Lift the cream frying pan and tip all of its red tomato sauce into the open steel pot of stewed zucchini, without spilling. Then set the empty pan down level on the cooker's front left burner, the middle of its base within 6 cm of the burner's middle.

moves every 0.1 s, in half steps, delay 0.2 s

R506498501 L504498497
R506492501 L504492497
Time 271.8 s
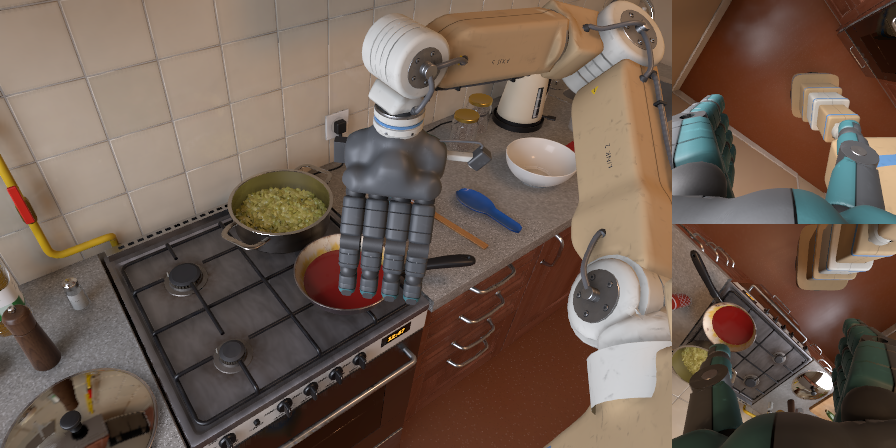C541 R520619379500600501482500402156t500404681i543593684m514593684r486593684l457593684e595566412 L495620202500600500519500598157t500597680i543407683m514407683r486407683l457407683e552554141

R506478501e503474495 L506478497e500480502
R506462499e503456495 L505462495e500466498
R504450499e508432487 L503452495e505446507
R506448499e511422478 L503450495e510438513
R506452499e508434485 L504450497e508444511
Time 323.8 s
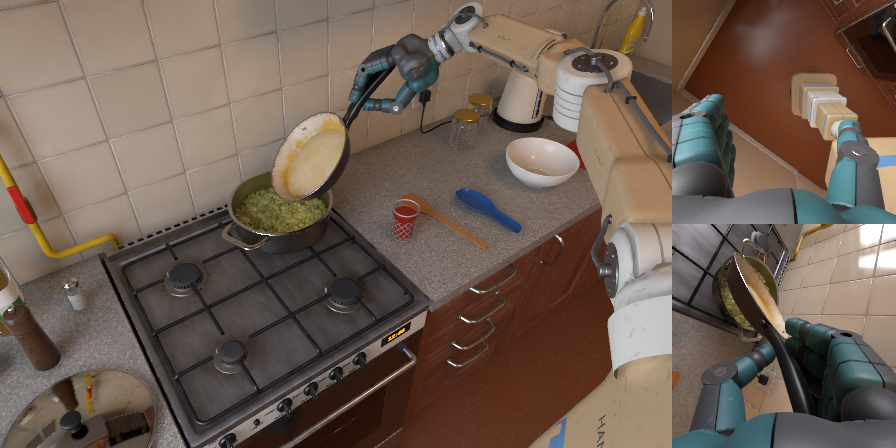C541 R516625508425565515440424525012t500474679i543512683m514512683r486512683l457512683e597583420 L495605203500600499519501598157t500597680i543407683m514407683r486407683l457407683e552539142

R464456467509500480500
R464458463511502482500
R461462460511504482500
R460466456511506480500
R459468458511506480500
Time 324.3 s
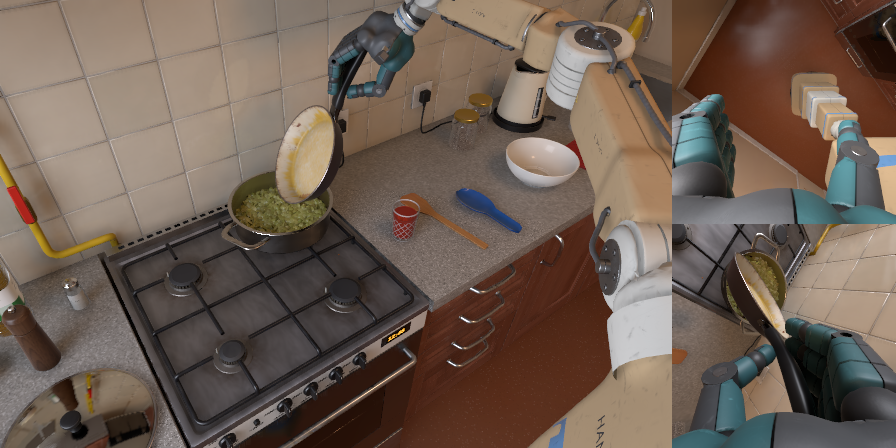C541 R506616502440577522425436519012t500474679i543512683m514512683r486512683l457512683e594574419 L495605203500600499519501598157t500597680i543407683m514407683r486407683l457407683e552539142

R457470462511506480500
R454474465511508478500
R450476466511508478500
R448478464512506476500
R448482464512506474500
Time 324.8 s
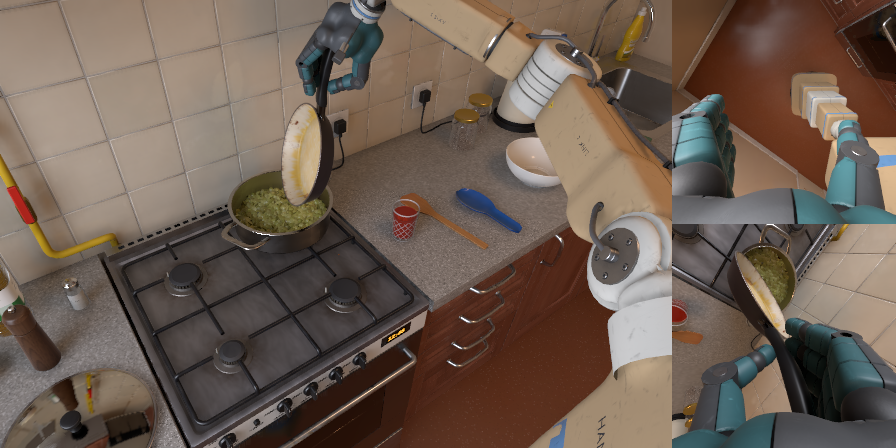C541 R495611493461586534414453519012t500475679i543512683m514512683r486512683l457512683e584581421 L495605203500600499519501598157t500597680i543407683m514407683r486407683l457407683e552538142

R452484465512506476500
R470488476508504485500
hold
R507496495
R510496496
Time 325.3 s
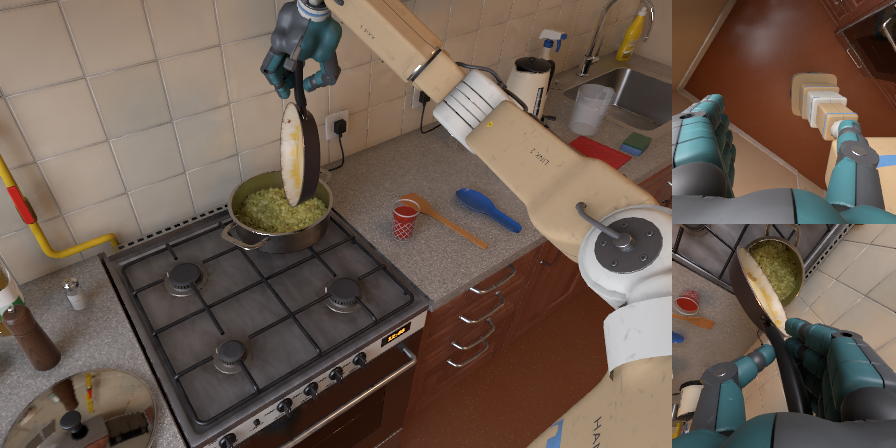C541 R483608487479588542408468521011t500475679i543512683m514512683r486512683l457512683e557592418 L494605202500600499519501598157t500597680i543407683m514407683r486407683l457407683e552539141

hold
R501494494502498498500
hold
hold
hold
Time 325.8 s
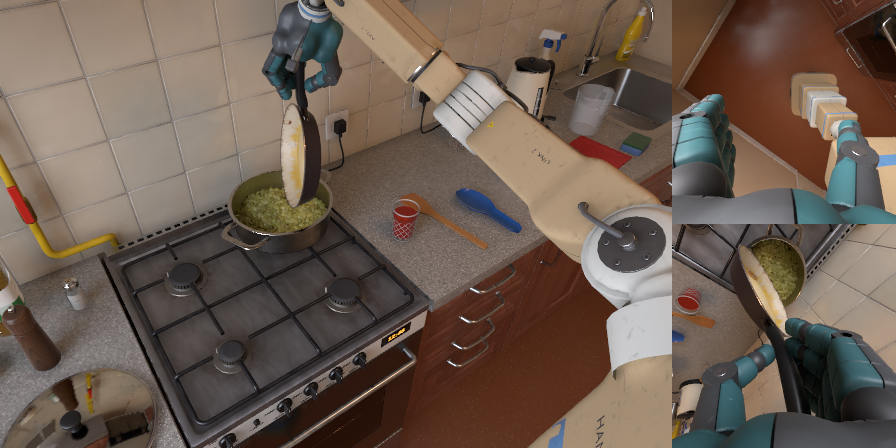C541 R484609487480588542407469520011t500475679i543512683m514512683r486512683l457512683e556592418 L495605203500600499519501598157t500597680i543407683m514407683r486407683l457407683e552538142

Rt500525490
hold
hold
hold
hold
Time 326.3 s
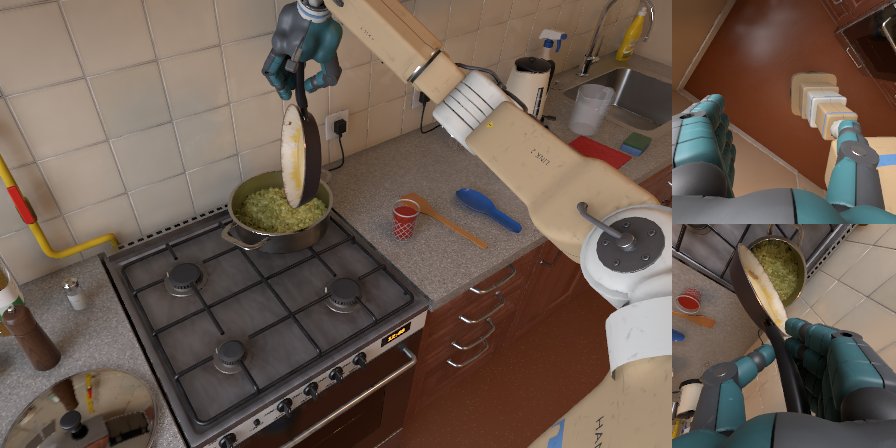C541 R484609487480588542407469520011t500475679i543512683m514512683r486512683l457512683e557592418 L495605203500600499519501598157t500597680i543407683m514407683r486407683l457407683e552539142

hold
hold
hold
hold
hold
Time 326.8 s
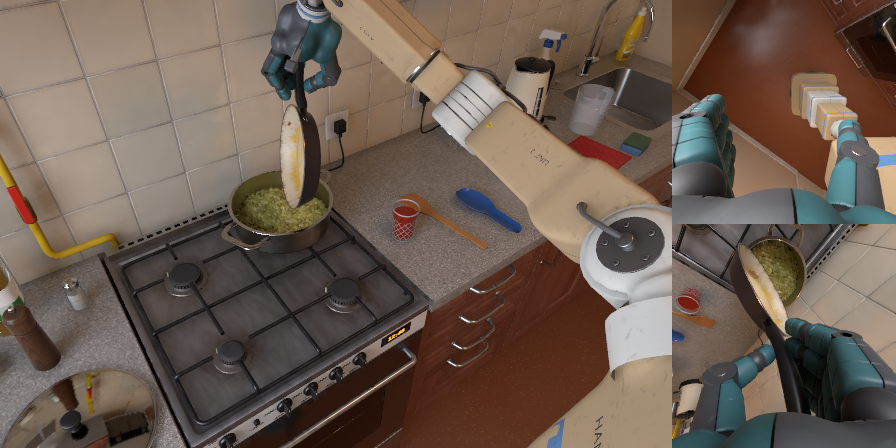C541 R484609487480588542407469520011t500475679i543512683m514512683r486512683l457512683e556592418 L495605203500600499519501598157t500597680i543407683m514407683r486407683l457407683e552539142

hold
hold
hold
hold
R505490491
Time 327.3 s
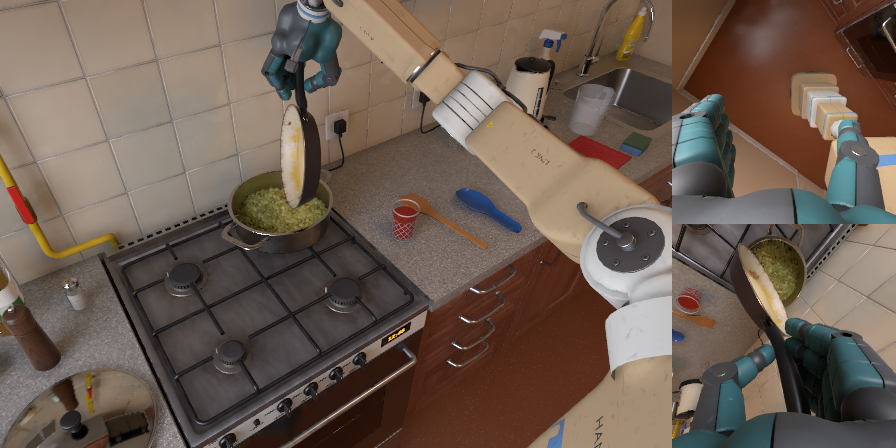C541 R484609487480588542407469520011t500475679i543512683m514512683r486512683l457512683e556592418 L495605203500600499519501598157t500597680i543407683m514407683r486407683l457407683e552539142

R504490489
hold
hold
hold
hold
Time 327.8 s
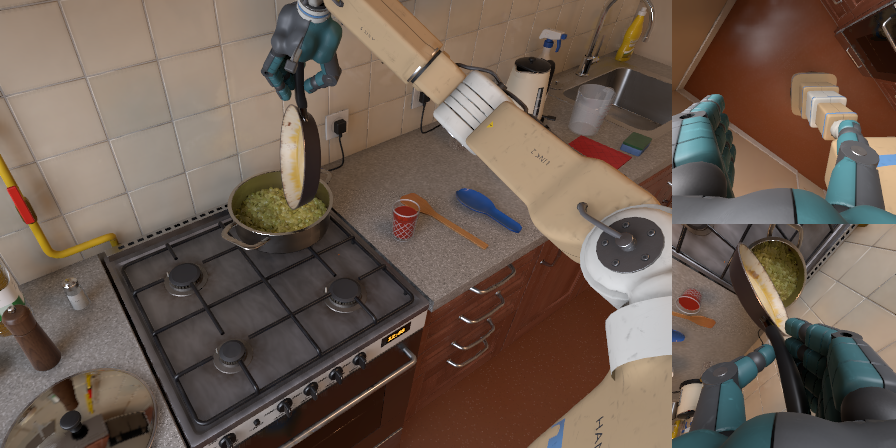C541 R484609486480588542407469520011t500475679i543512683m514512683r486512683l457512683e557592418 L495605203500600499519501598157t500597680i543407683m514407683r486407683l457407683e552539142

hold
hold
hold
R505492493
hold
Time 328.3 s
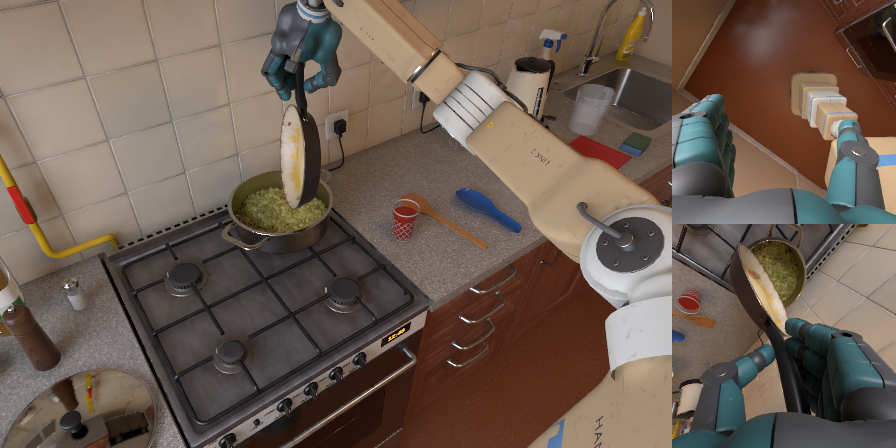C541 R484609486480588542407469520011t500475679i543512683m514512683r486512683l457512683e557592418 L495605203500600499519501598157t500597680i543407683m514407683r486407683l457407683e552539142

hold
hold
hold
hold
hold
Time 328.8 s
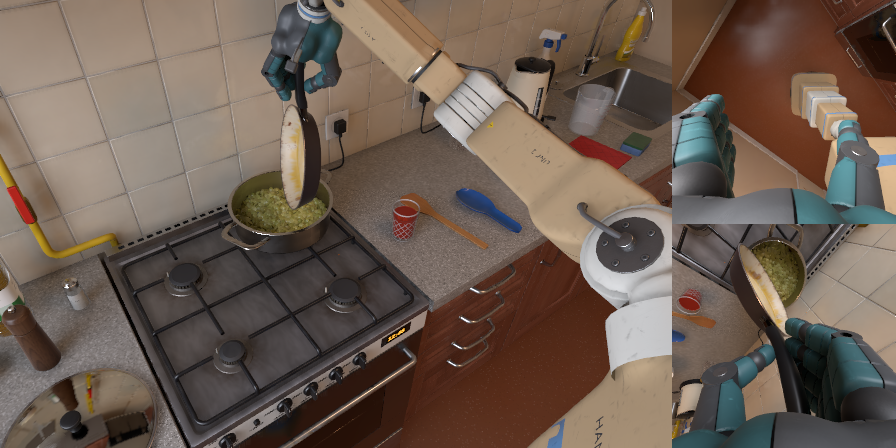C541 R484609486480588542407469520011t500475679i543512683m514512683r486512683l457512683e557592418 L495605203500600499519501598157t500597680i543407683m514407683r486407683l457407683e552539142

hold
hold
hold
hold
hold
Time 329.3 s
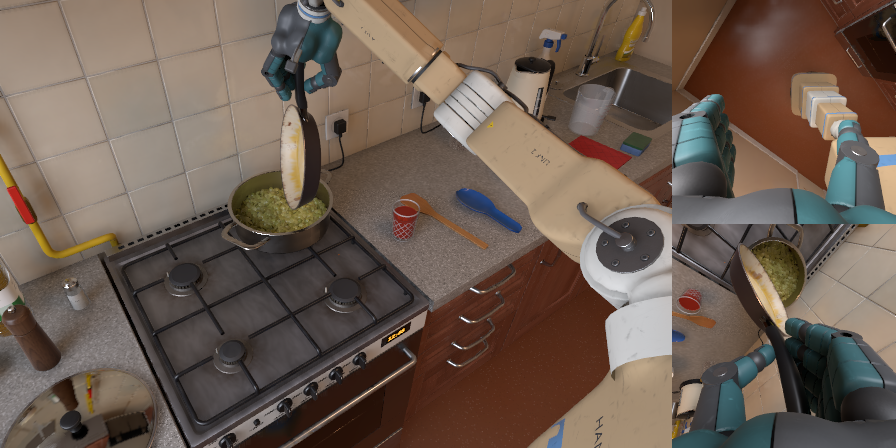C541 R484609486480588542407469520011t500475679i543512683m514512683r486512683l457512683e557592418 L495605203500600499519501598157t500597680i543407683m514407683r486407683l457407683e552539142

hold
hold
hold
hold
hold
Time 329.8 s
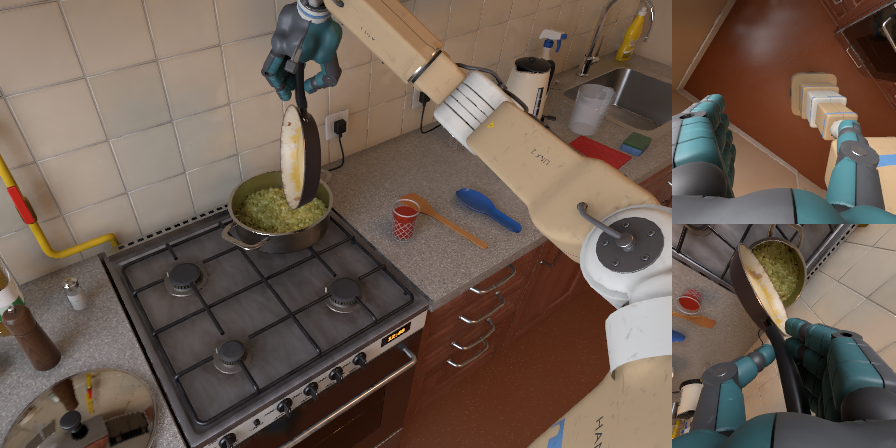C541 R484609486480588542407469520011t500475679i543512683m514512683r486512683l457512683e557592418 L495605203500600499519501598157t500597680i543407683m514407683r486407683l457407683e552539142

hold
hold
R526494512498496512500
R549500527494492525500
R565502536491490532500
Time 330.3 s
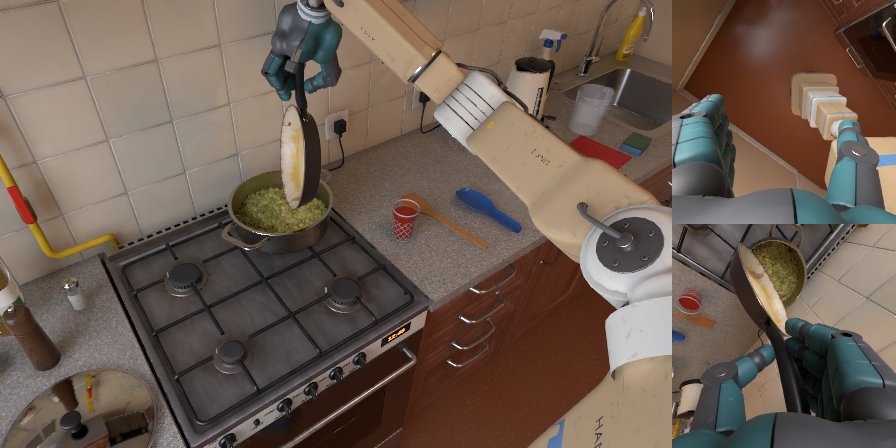C541 R484609486478588542407468520011t500475679i543512683m514512683r486512683l457512683e557592418 L495605203500600499519501598157t500597680i543407683m514407683r486407683l457407683e552539142

R562506535489490534500
R554508536489490534500
R546512535489490532500
R542514536489490532500
R540518534489492534500
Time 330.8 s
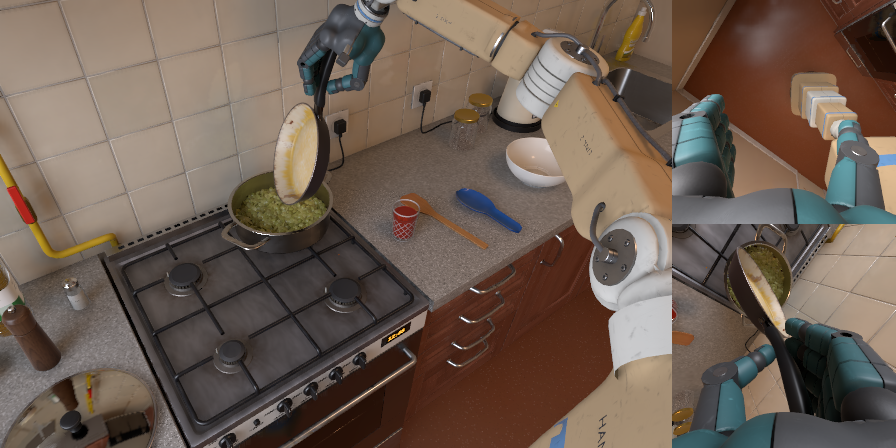C541 R497613497451582531418445515011t500475679i543512683m514512683r486512683l457512683e586580421 L496605203500600499519500598157t500597680i543407683m514407683r486407683l457407683e552539141

R537524528489494534500
R533528519489494532500
R526532500487492532500
R515536481487492532500
R509538466487494531500t500524491m500488495
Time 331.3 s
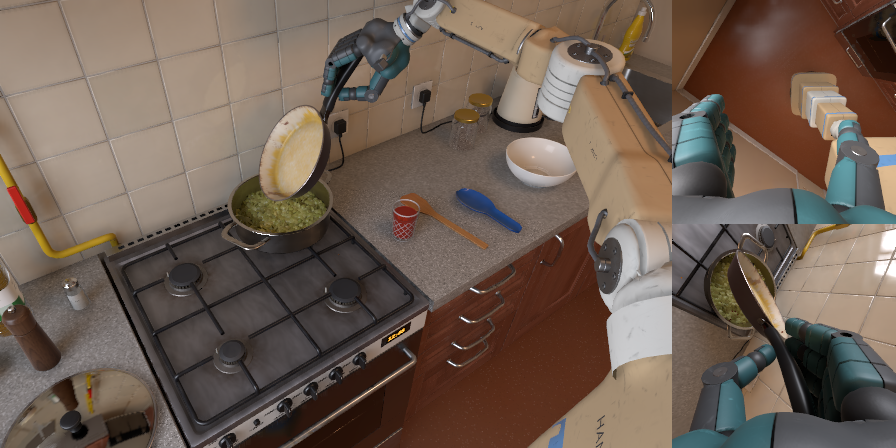C541 R504621505428567518435425516011t500475679i543512683m514512683r486512683l457512683e594580420 L495605203500600499519501598157t500597680i543407683m514407683r486407683l457407683e552538142

R503540455487494531500
R500542449485494533500
R495544446483494533500
R489546445483494533500
R485548444483494533500
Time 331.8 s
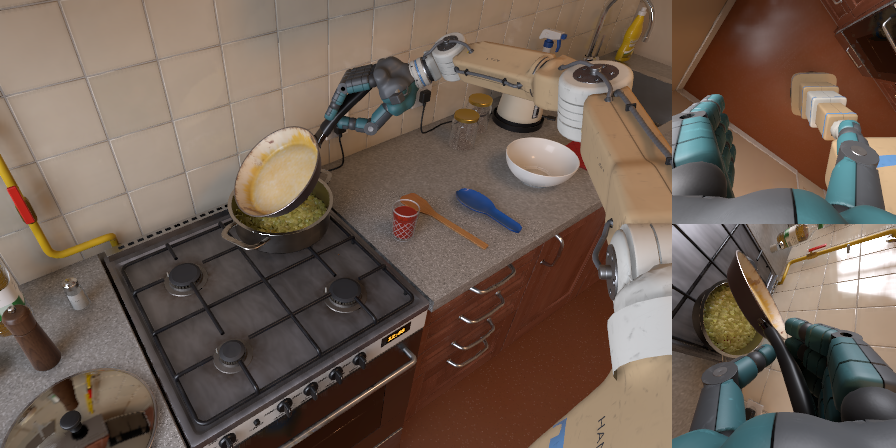C541 R504634496412547506455413522011t500475679i543512683m514512683r486512683l457512683e601588420 L495605202500600499519500598157t500597680i543407683m514407683r486407683l457407683e552539141

R481550442485494531500
R476550439484492529500
R474552437484494529500
R473554433484496529500
R478556429486498525500
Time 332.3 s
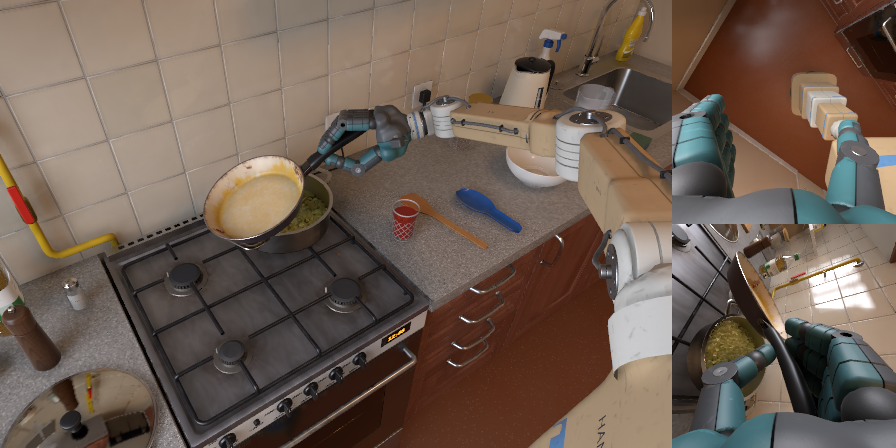C541 R498650482403525496475408531011t500475679i543512683m514512683r486512683l457512683e605606417 L495605203500600499519501598157t500597680i543407683m514407683r486407683l457407683e552538142

R486554423487500522500
R497552415489506520500
R504546412491510518500
R510536421492510513500
R512524437494508511500
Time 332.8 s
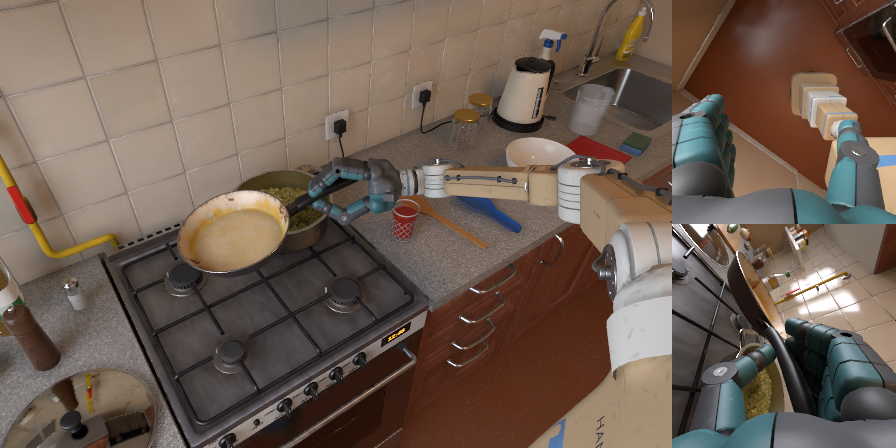C541 R493668460400507497492409541011t500475679i543512683m514512683r486512683l457512683e612626409 L495605202500600499519501598157t500597680i543407683m514407683r486407683l457407683e552538142

R511518445495508509500
R511520445497508509500
R511520444496508513500
R511518442494508513500
R511516442494508513500
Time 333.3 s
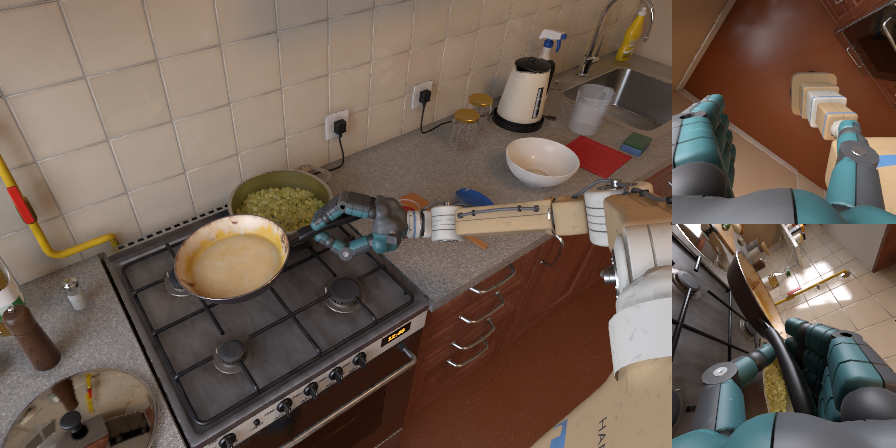C541 R495676447400505506498410543011t500475679i543512683m514512683r486512683l457512683e621631403 L495605202500600499519501598157t500597680i543407683m514407683r486407683l457407683e553538142

R511516442496508511500
R509518444498508511500
R507518444497508509500
R509518442497508509500
R509518442498510511500
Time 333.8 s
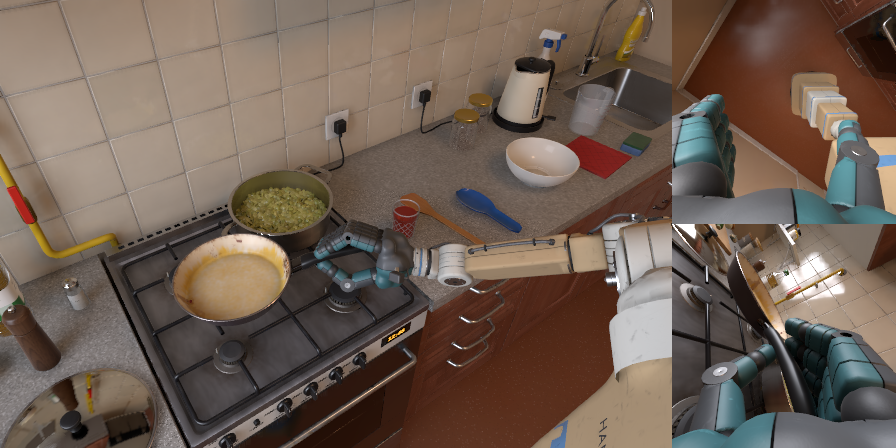C541 R498683432401500515506411544011t500475679i543512683m514512683r486512683l457512683e628640393 L495605202500600499519501598157t500597680i543407683m514407683r486407683l457407683e553538142

R507518442498510511500
R505518442499508508500
R505518444499508508500
R505520442498510511500
R504522435498512511500
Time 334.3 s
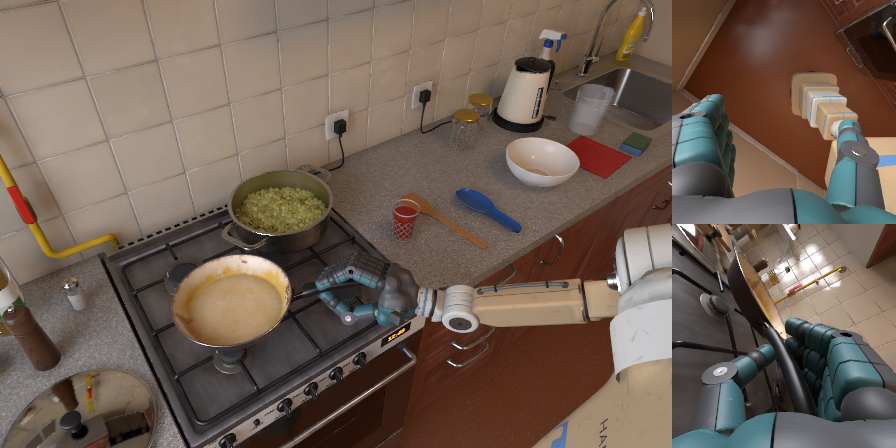C541 R499691417403499524512411544011t500475679i543512683m514512683r486512683l457512683e632651377 L496605202500600499519501598157t500597680i543407683m514407683r486407683l457407683e553537143

R503524431500512510500
R503518441500508510500
R502512459497506509500
R501502480499502508500
hold
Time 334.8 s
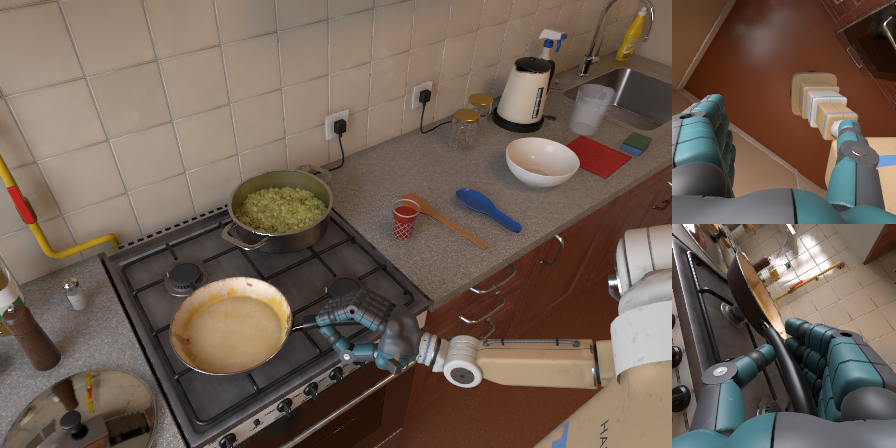C541 R500699401406496535519412543011t500475679i543512683m514512683r486512683l457512683e632663354 L496605202500600499519501598157t500597680i543407683m514407683r486407683l457407683e553537143

hold
hold
R502494502499500508500
hold
R502492500502500510500
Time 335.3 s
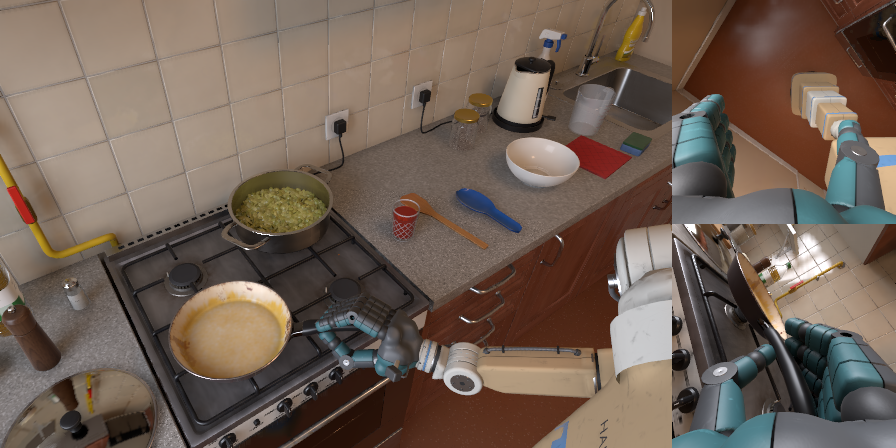C541 R500700399406496535520412543011t500475679i543512683m514512683r486512683l457512683e631664351 L495605202500600499519500598157t500597680i543407683m514407683r486407683l457407683e553537143

hold
hold
R500494500
hold
hold
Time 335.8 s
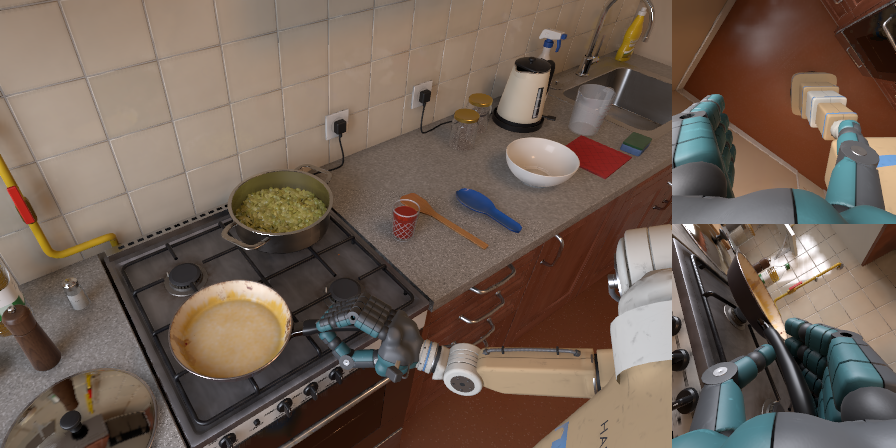C541 R500700399406495535520412542011t500475679i543512683m514512683r486512683l457512683e631664351 L495605202500600500519500598157t500597680i543407683m514407683r486407683l457407683e553537143

hold
hold
R502498500
R502502500501502506500
R502504500
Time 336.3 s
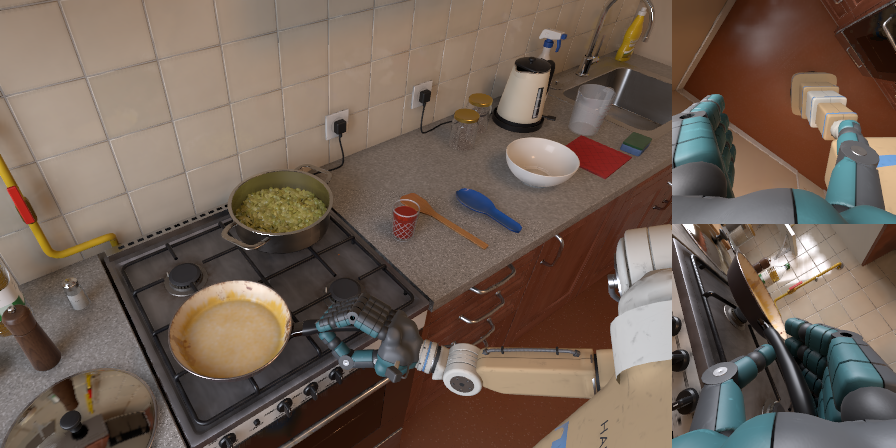C541 R500700399406495535520412542011t500475679i543512683m514512683r486512683l457512683e631664351 L495605202500600500519500598157t500597680i543407683m514407683r486407683l457407683e553537143

R502504500501500504500
R502504500
R502504502501500504500
R500504502
R500504500
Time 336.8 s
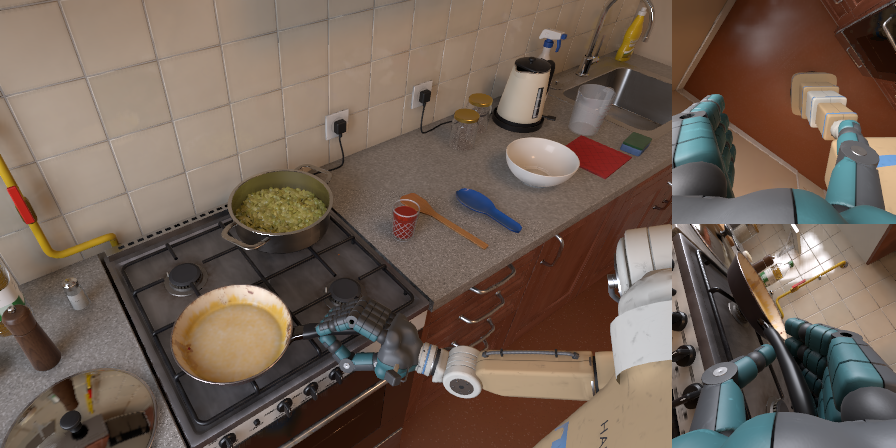C541 R500703399406497535519411542011t500475679i543512683m514512683r486512683l457512683e630665350 L495605202500600499519500598157t500597680i543407683m514407683r486407683l457407683e553537143

R502504500m500487494r500488495
R502506500
R502506500
R502502500
R502504500
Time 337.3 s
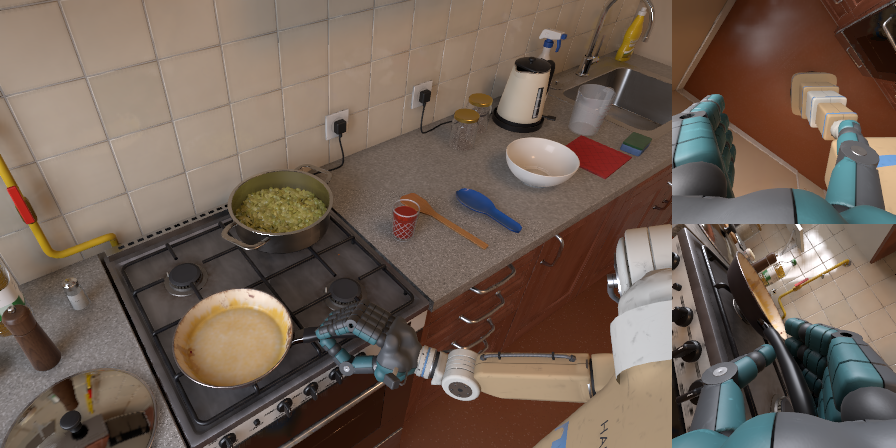C541 R500706399406498535518411542011t500475679i543512683m514512683r486512683l457512683e629666350 L495605202500600500519500598157t500597680i543407683m514407683r486407683l457407683e553537143

R502508500
R502496500499500508500
R500492502501500504500
hold
R502494500
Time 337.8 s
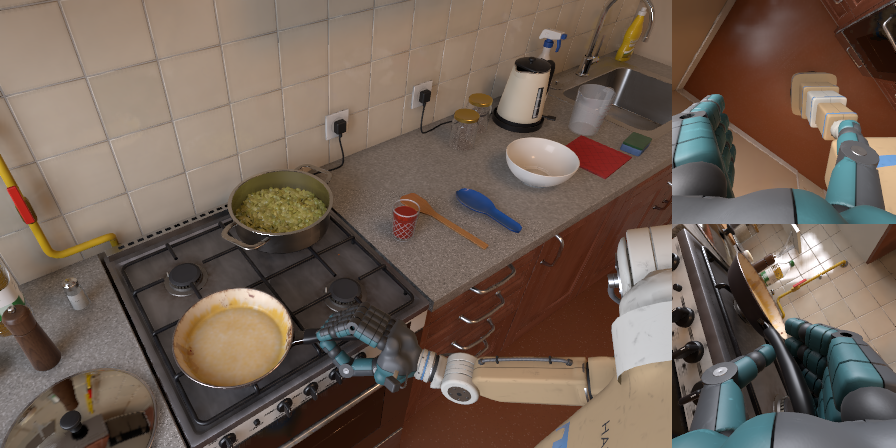C541 R500707399406496535520411541011t500475679i543512683m514512683r486512683l457512683e628666350 L495605202500600500519500598157t500597680i543407683m514407683r486407683l457407683e553537143

hold
hold
hold
hold
hold
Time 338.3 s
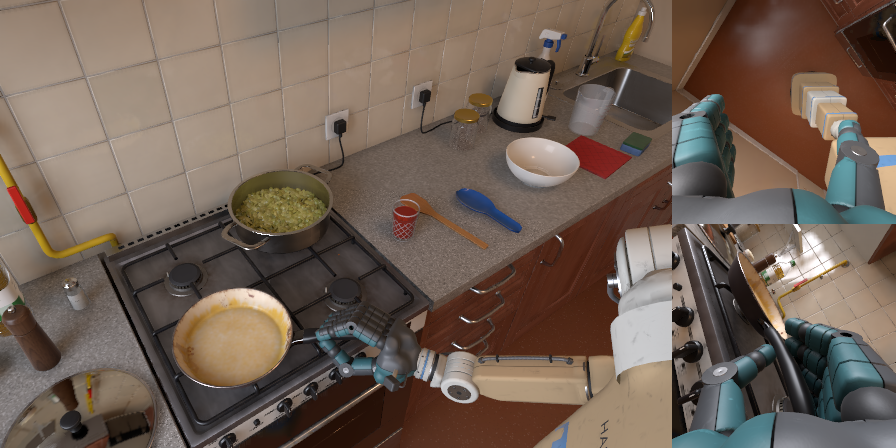C541 R500707399406496535519411541011t500475679i543512683m514512683r486512683l457512683e628666349 L495605202500600500519500598157t500597680i543407683m514407683r486407683l457407683e553537143

hold
hold
R502496500500500498500t500514496i500494498m500492497r500493497l500494498
Rt500502500i500499500m500499500r500499500l500499500
R502498502500500500500t500499500i500501500m500501500r500501500l500501500
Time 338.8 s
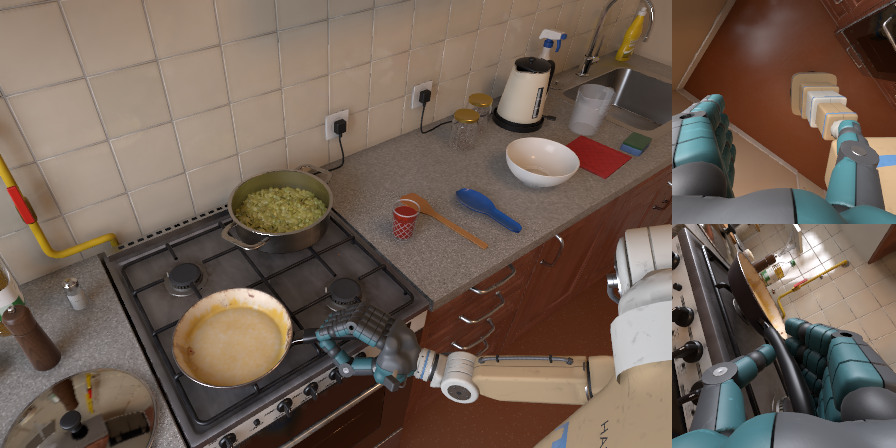C541 R500707399406497535518411541011t500475679i543512683m514512683r486512683l457512683e628666350 L495605202500600500519500598157t500597680i543407683m514407683r486407683l457407683e553537143

Rt500498500i500501500m500501500r500501500l500501500
Ri500502499m500502499r500502499l500502499
Rt500498499i500502499m500502499r500502499l500502499
Rt500491501i500510500m500511500r500511500l500510500
Rt500483501i500518501m500522500r500522500l500518501
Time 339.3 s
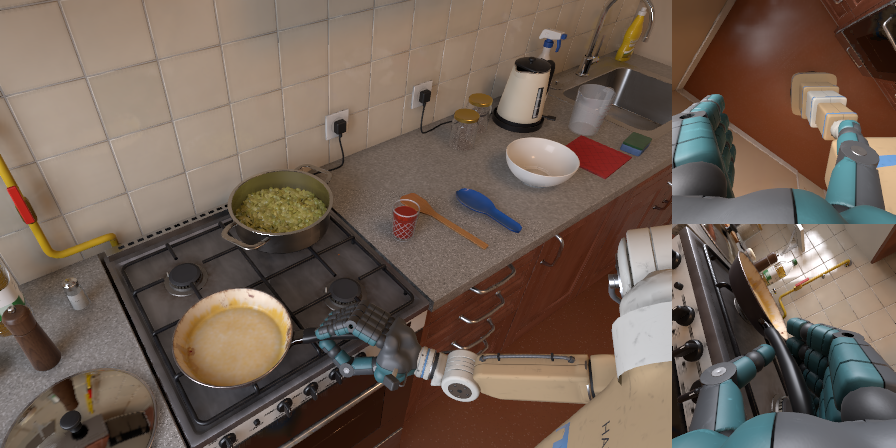C541 R500707399406498535518411541017t500472679i543515683m514515683r486515683l457515683e628666350 L496605201500600500519500598157t500597680i543407683m514407683r486407683l457407683e553537143

Rt500482501i500518500m500522500r500523499l500518500
Rt500489501i500513500m500514500r500521499l500513500
R502498500t500496500m500505500
R502498500t500501500r500503500
Rt500504500r500499500
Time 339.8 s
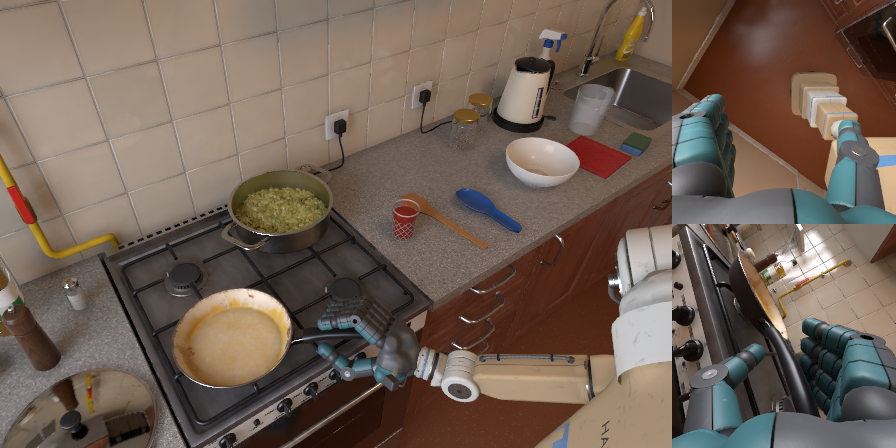C541 R500707399406498535518411541054t500457680i543537683m514537683r486537683l457537683e628666350 L496605201500600500519500598157t500597680i543407683m514407683r486407683l457407683e553537143

hold
Rt500503500
hold
hold
hold
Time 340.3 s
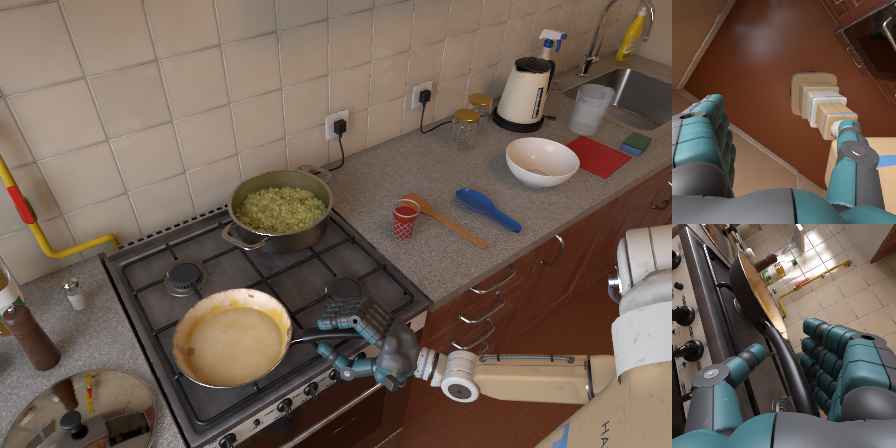C541 R500707399406498535518411541051t500460680i543536683m514536683r486536683l457536683e628666350 L496605201500600500519500598157t500597680i543407683m514407683r486407683l457407683e553537143

hold
hold
hold
hold
R504498501
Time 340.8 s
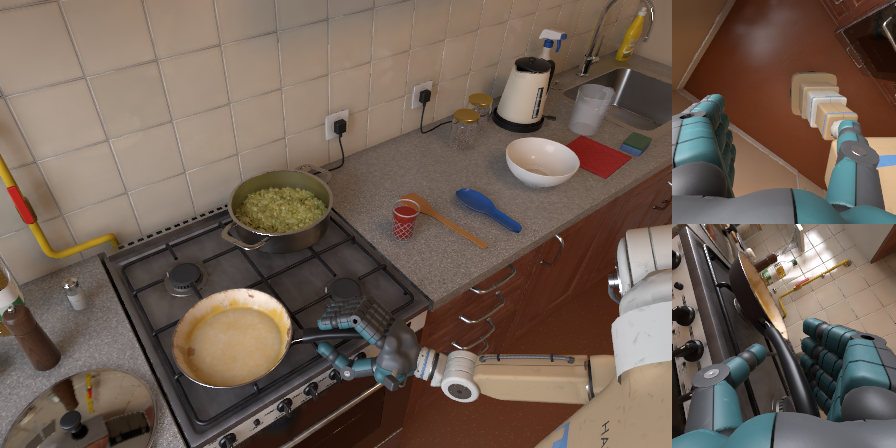C541 R500707399406498535518411541050t500460680i543536683m514536683r486536683l457536683e628666350 L496605201500600500519500598157t500597680i543407683m514407683r486407683l457407683e553537143

R512496500
R520494499
R528492498
R529488493
R522478484
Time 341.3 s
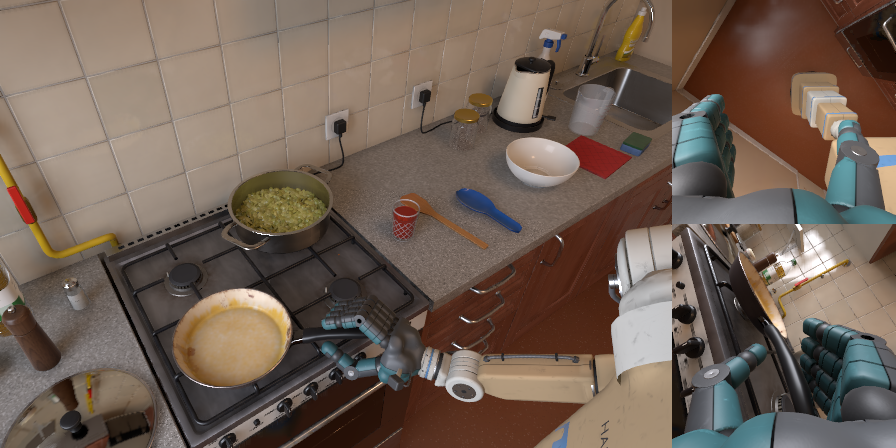C541 R503706399406498535518411541050t500460680i543536683m514536683r486536683l457536683e630665349 L495605201500600500519500598157t500597680i543407683m514407683r486407683l457407683e553537143

R512468474
R502454461
R497438458501498504500
R498420462501494506500
R505410471501490508500
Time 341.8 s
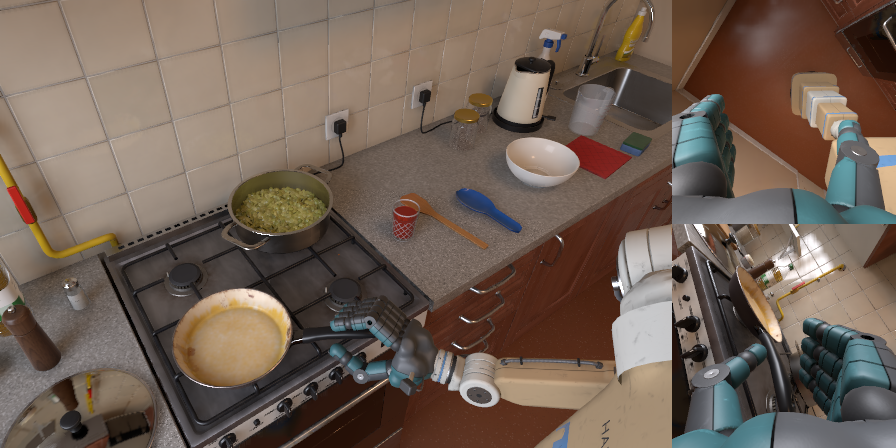C541 R506696390406497535518411542050t500460680i543536683m514536683r486536683l457536683e638662342 L496605201500600499519500598157t500597680i543407683m514407683r486407683l457407683e553537143

R516410483500488510500
R519418491500488512500
R515432495500490512500
R510450498499494508500
R506476501
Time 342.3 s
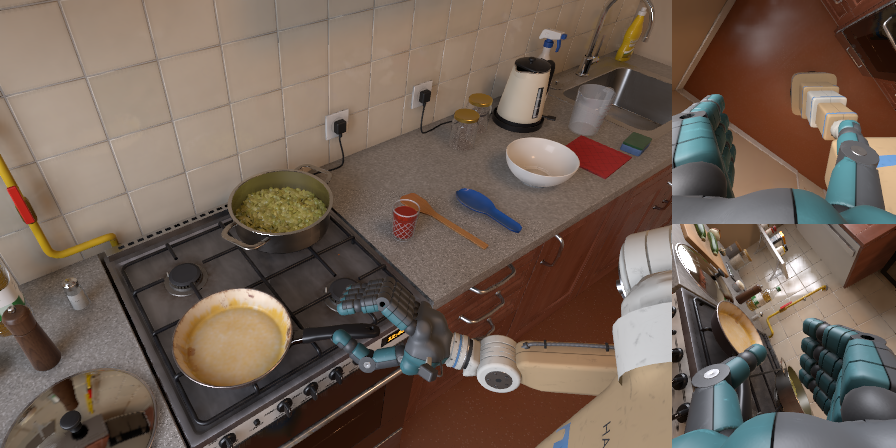C541 R508676385404491527521412543050t500460680i543536683m514536683r486536683l457536683e646655345 L496605201500600500519500598157t500597680i543407683m514407683r486407683l457407683e553537143

hold
R502498500
R502496500500500502500
hold
R502498502
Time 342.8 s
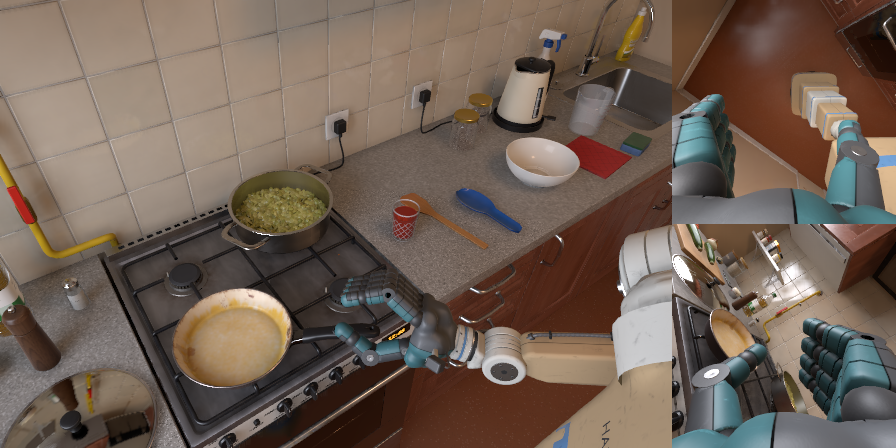C541 R509672385404488526522413544050t500460680i543536683m514536683r486536683l457536683e648652348 L496605201500600500519500598157t500597680i543407683m514407683r486407683l457407683e553537143

hold
hold
R503498504
R501500508
hold
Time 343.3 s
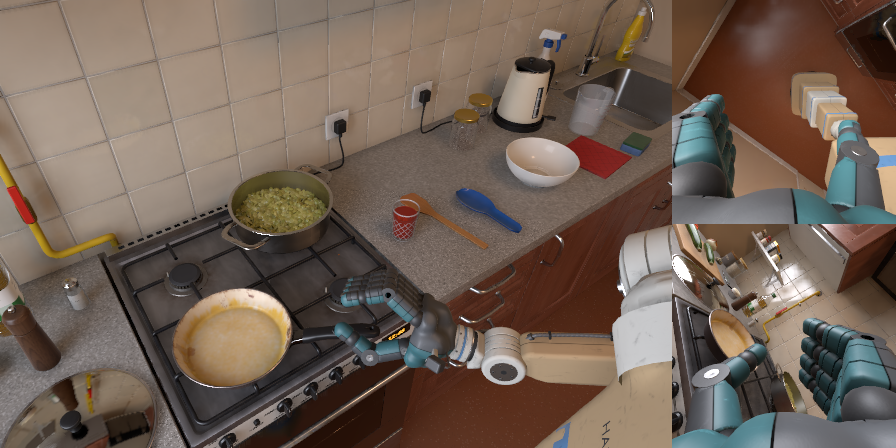C541 R509672385404488525522413544050t500460680i543536683m514536683r486536683l457536683e648652348 L496605201500600500519500598157t500597680i543407683m514407683r486407683l457407683e553537143

hold
hold
hold
hold
hold
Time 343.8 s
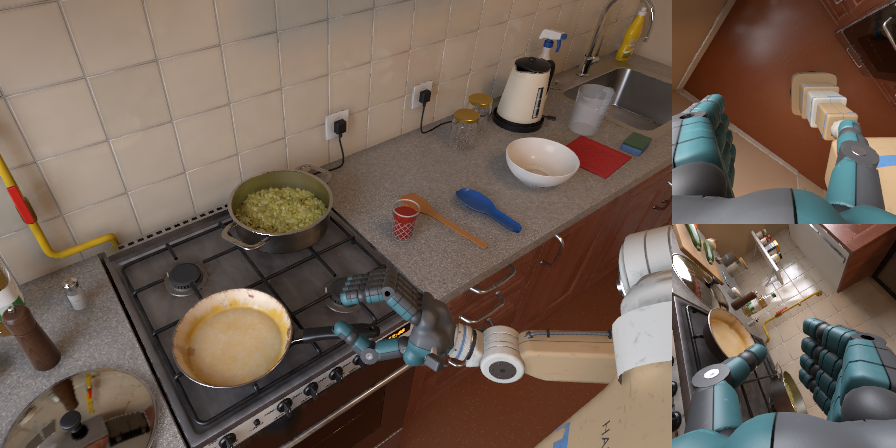C541 R509672386404488525523413544050t500460680i543536683m514536683r486536683l457536683e648652349 L496605201500600500519500598157t500597680i543407683m514407683r486407683l457407683e553537143

hold
hold
hold
hold
hold
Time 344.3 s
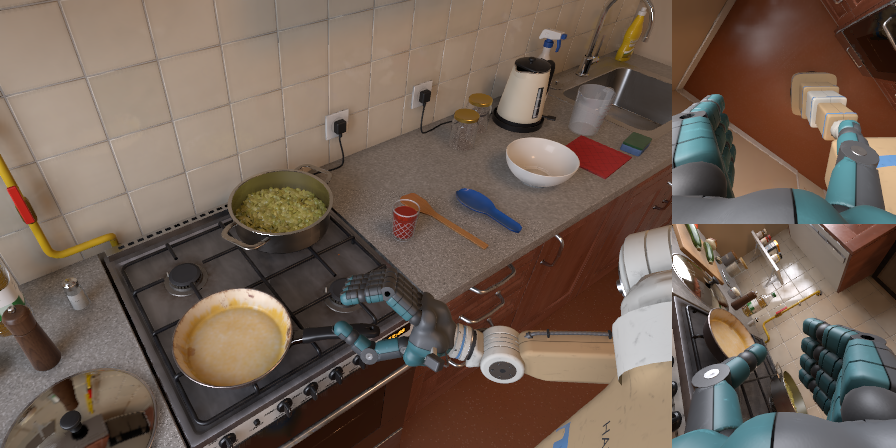C541 R509672386404488526522413544050t500460680i543536683m514536683r486536683l457536683e648652349 L496605201500600500519500598157t500597680i543407683m514407683r486407683l457407683e553537143

hold
hold
hold
hold
hold
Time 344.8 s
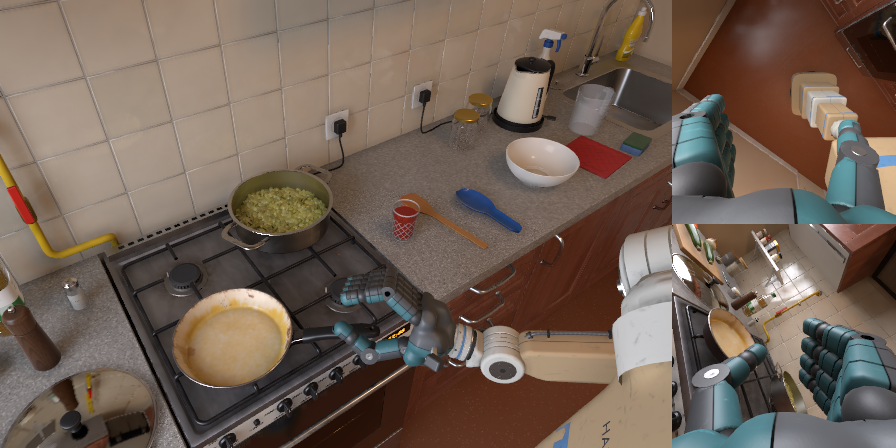C541 R509672386404488525522413544050t500460680i543536683m514536683r486536683l457536683e648652349 L496605201500600500519500598157t500597680i543407683m514407683r486407683l457407683e553537143

hold
hold
hold
hold
hold
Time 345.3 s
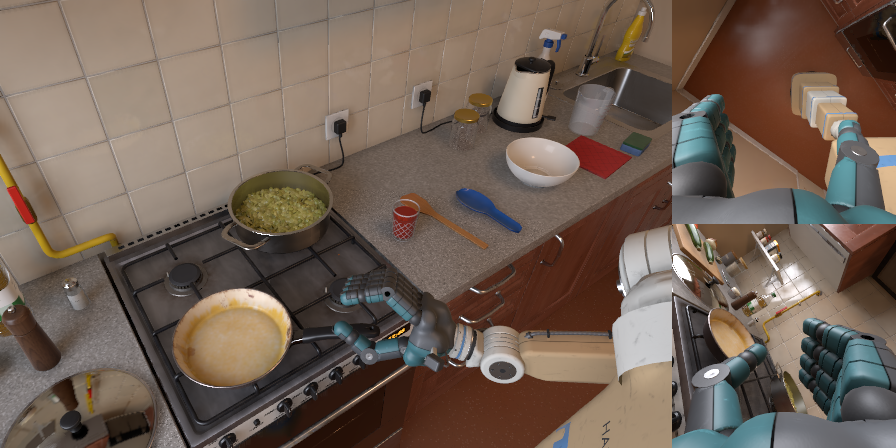C541 R509672386404488525522413544050t500460680i543536683m514536683r486536683l457536683e648652349 L496605201500600500519500598157t500597680i543407683m514407683r486407683l457407683e553537143

done
